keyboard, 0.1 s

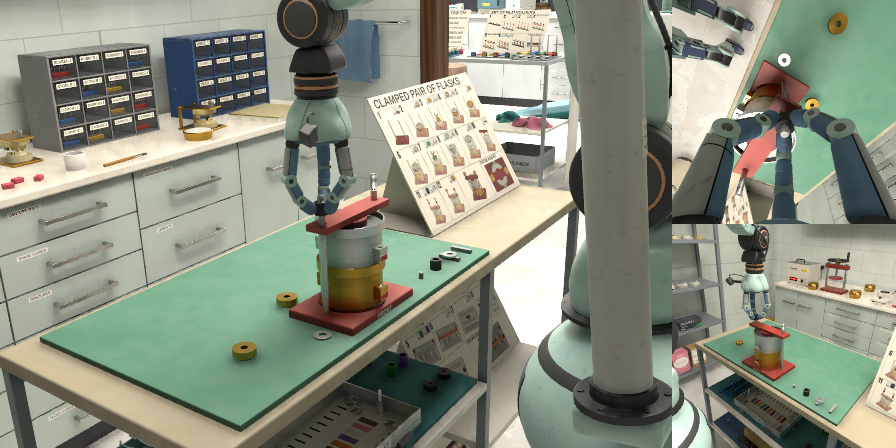R -32 302 979, 0 100 0, -81 0 59, 14, tips 0 -14 147, 13 8 147, -13 8 146. Base. Camera 499, -1 32 95, 100 4 0

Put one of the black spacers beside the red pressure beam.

> f3 x14
